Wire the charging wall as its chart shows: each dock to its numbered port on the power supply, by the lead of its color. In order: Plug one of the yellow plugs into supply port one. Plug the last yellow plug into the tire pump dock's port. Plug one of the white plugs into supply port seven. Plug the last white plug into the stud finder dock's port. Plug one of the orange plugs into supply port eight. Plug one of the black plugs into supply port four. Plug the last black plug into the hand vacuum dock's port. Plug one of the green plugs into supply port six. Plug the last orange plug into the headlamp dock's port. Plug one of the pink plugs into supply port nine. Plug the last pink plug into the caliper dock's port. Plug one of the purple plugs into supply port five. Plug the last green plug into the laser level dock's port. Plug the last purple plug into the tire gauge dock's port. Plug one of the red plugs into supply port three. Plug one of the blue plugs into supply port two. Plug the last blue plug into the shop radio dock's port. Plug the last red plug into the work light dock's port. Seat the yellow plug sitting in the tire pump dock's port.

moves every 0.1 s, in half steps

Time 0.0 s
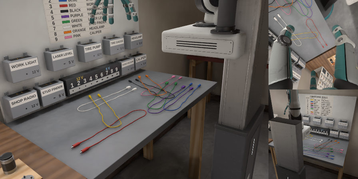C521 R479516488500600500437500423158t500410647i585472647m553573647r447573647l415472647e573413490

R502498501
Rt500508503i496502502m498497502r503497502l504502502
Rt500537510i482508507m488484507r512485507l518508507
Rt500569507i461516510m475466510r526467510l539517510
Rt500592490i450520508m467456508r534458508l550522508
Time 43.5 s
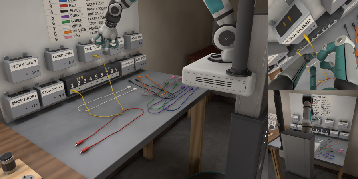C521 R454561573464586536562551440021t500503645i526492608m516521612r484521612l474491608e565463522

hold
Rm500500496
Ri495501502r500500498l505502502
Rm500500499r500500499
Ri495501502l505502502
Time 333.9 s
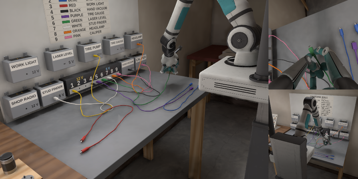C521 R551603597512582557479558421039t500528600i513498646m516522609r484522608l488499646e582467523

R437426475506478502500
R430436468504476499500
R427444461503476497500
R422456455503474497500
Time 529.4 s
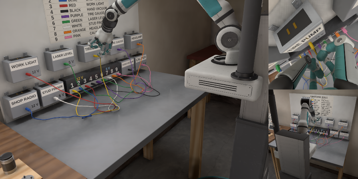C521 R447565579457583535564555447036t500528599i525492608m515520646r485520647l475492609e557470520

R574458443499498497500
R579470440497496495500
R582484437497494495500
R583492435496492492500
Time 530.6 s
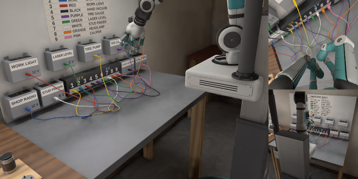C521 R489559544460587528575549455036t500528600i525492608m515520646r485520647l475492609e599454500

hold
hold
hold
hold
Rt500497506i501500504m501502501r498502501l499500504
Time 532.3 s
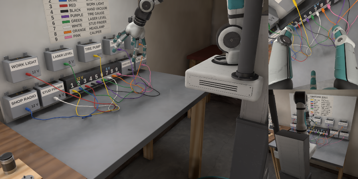C521 R489559545460588527575548455158t500410647i586472647m553573647r447573647l414472647e599454500

hold
hold
hold
hold
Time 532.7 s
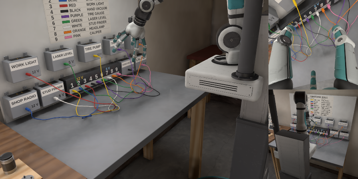C521 R489559545460588527575548455158t500410647i586472647m553573646r447573647l414472647e599454500

done
